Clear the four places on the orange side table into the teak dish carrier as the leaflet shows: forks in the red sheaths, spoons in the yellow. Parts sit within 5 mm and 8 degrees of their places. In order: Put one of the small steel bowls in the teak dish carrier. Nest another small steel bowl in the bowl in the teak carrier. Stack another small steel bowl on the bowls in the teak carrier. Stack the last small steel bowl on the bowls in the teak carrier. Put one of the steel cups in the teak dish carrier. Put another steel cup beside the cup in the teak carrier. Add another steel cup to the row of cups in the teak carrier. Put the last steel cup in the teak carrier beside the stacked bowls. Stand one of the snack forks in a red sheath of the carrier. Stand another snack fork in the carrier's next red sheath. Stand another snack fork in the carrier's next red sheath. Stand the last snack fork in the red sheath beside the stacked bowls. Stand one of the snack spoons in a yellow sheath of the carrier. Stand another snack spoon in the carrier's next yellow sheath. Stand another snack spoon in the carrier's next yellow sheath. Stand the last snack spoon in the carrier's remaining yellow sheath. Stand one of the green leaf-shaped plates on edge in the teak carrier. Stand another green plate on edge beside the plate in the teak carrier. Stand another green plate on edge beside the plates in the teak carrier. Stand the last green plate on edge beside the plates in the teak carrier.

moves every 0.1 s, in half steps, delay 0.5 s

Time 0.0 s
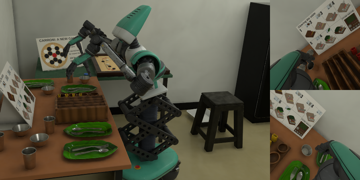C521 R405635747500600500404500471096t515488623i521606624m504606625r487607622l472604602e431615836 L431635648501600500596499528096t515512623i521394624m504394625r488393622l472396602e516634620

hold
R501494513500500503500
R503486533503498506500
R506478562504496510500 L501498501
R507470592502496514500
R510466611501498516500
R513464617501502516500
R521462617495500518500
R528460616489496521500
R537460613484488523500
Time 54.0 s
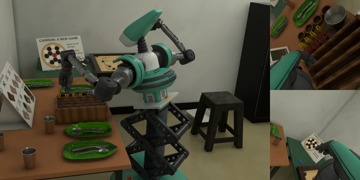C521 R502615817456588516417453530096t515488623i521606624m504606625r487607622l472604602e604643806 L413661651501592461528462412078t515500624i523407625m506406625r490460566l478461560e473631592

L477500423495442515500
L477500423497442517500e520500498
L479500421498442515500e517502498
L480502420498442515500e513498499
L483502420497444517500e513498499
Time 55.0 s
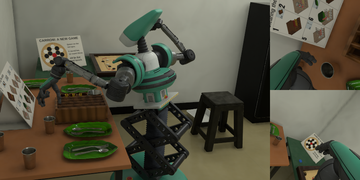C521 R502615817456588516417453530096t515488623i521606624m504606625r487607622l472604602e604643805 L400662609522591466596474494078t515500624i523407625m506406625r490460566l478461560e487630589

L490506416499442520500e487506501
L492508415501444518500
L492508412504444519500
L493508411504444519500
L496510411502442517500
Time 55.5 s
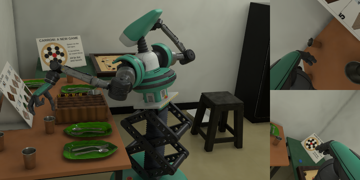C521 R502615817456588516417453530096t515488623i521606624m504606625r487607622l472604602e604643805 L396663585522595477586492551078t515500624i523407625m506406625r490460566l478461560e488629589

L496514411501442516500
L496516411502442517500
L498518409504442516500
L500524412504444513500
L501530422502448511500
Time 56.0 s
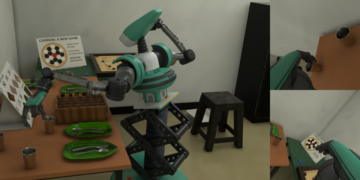C521 R502615817456588516417453530096t515488623i521606624m504606625r487607622l472604602e604643805 L394665561514598490547502588078t515500624i523407625m506406625r490460566l478461560e483630590

L500530448503460509500
L498526472503472506500
L498516489500486503500
hold
hold
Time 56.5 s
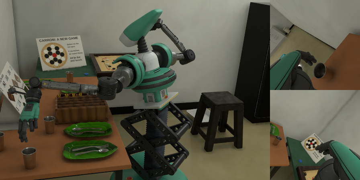C521 R502615817456588516417453530096t515488623i521606624m504606625r487607622l472604602e604643805 L394669539505600498499502600078t515500624i523407625m506406625r490460566l478461560e472630592

hold
hold
hold
hold
L499500501
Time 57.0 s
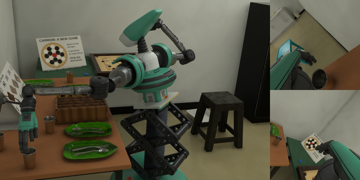C521 R502615817456588516417453530096t515488623i521606624m504606625r487607622l472604602e604643805 L394674531500600500476500597078t515500624i523407625m506406625r490460566l478461560e464631596

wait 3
L508510500t500495500i500506500m500505500
L516522499501500501500
L517532498t500495500m500505500
L510538499t500496500m500502500
L504536499t500490500i500505500m500504499r500500498l501499498
L500528500t500499500i501500500m500501500r499500500l501500500
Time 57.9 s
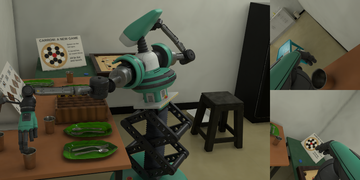C521 R502615817456588516417453530096t515488623i521606624m504606625r487607622l472604602e604643805 L393675531500600500477500597078t515500624i523407625m506407625r490460566l478461560e464631596

L500516500t500502500i500499500
Lr500500501l500500501
hold
hold
Lt500497500i500503500m500503500
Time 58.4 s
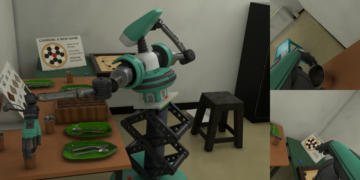C521 R502615817456588516417453530096t515488623i521606624m504606625r487607622l472604602e604643805 L396685531500600500476500597060t515489624i524415625m506414625r490460565l479461559e468632594

Lt500495500i500506500m500505500
Lt500495500m500505500
Lt500495500i500505500m500505500
Lt500496500i500505500m500505500
Lt500496500i500505500m500505500
Lt500501500i500505500m500501500
Lt500495500i500501500m500502500
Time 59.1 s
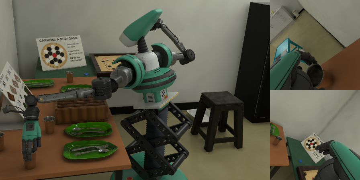C521 R502615817456588516417453530096t515488623i521606624m504606625r487607622l472604602e604643805 L396685531500600500476500597059t515490624i523417625m506416625r490460566l479461560e467632594

Lt501487499i500504500m500505499r500500497l500500498
Lt501478497i499507499m500509498
L500496500i499509499r500500497l501500497
L500478500t501479496i499512498m500512497r500500497e499506499
L500456506500504500500r500500497l501499497
L497440538500522500500r500500497
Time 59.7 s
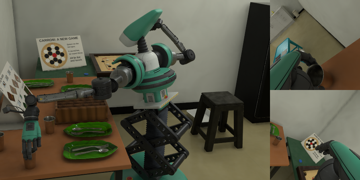C521 R502615817456588516417453530096t515488623i521606624m504606625r487607622l472604602e604643805 L396685531500600500476500597052t515489624i524422625m506421626r490460566l479461560e467632594

L495434573500542500500r500500497l500500498
L492438597500552503500l500500498
L492448611501558501500r500499497l500500498
L490458619501560501500
L491464620501560501500l500499498
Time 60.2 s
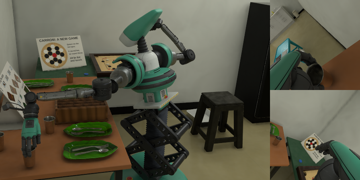C521 R502615817456588516417453530096t515488623i521606624m504606625r487607622l472604602e604643805 L396679533500600500480500598049t515485624i524422625m506421625r490460561l479460555e471632593

L493468621501560501500e533510497
L491472623503560500500r499499499e526512498
L491474623503560500500e516510499
L491476623500560500500e510508499
L493478624500562500500r500498499l500499500e500508500
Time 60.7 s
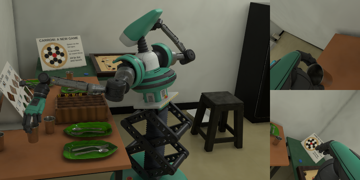C521 R502615817456588516417453530096t515488623i521606624m504606625r487607622l472604602e604643805 L394666557498600500525500597049t515486624i524422625m506422625r490459557l479460553e485631590

L494482626501562501500e490508501
L494484626501560501500
L494486626500560500500
L495490627500560500500
L494492629500560500500e460502504
